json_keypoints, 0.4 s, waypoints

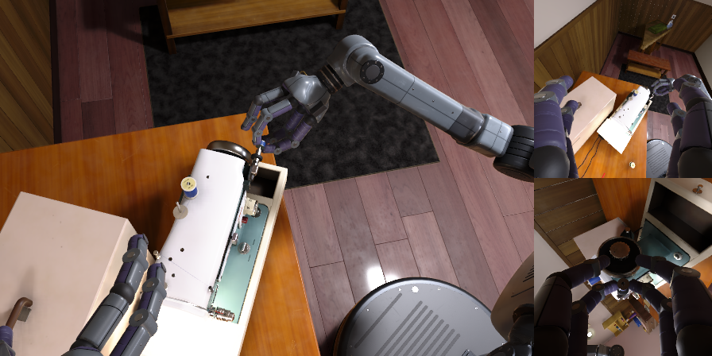R 683 89 271, 22 86 -45, -48 -31 -82, 39, tips 22 -29 176, 22 29 176, -22 17 173, -22 -17 173. L 520 539 717, 73 -44 -53, -42 -89 16, 151, tips 22 88 176, 22 -88 176, -22 -88 176, -22 88 176. Camera 301 485 1254, 28 -31 -91, -72 -69 2
{"right": {"points": [657.1, -14.9, 325.0, 697.3, 97.9, 294.9, 669.0, 79.8, 246.7], "thumb": [22.1, -28.8, 176.0], "index": [22.1, 29.1, 176.0], "middle": [-22.1, 16.9, 173.1], "ring": [-22.1, -17.0, 173.0]}, "left": {"points": [433.1, 592.1, 780.1, 484.2, 463.0, 730.7, 556.5, 615.8, 703.0], "thumb": [22.1, 87.6, 175.9], "index": [22.1, -87.7, 175.8], "middle": [-22.1, -87.7, 175.8], "ring": [-22.1, 87.7, 175.8]}}

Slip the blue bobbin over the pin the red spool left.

{"right": {"points": [660.4, -18.3, 324.6, 700.6, 94.5, 294.5, 672.2, 76.5, 246.2], "index": [22.1, 29.6, 176.0], "middle": [-22.1, 5.4, 168.6], "ring": [-22.1, -5.8, 168.6]}, "left": {"points": [432.3, 592.7, 780.0, 483.5, 463.5, 730.7, 555.8, 616.3, 703.0]}}
